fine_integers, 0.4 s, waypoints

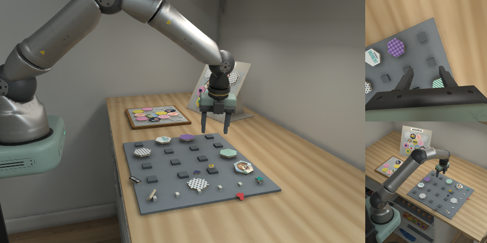R 626 -94 895, 0 16 -99, 96 -28 -4, 62. Camera 264 -940 1230, 27 91 -32, 96 -29 0
62626,-9440,89486,-24120,-17985,-1528,6223

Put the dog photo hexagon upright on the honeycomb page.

64065,-25413,88899,-22956,-18713,-2179,6223
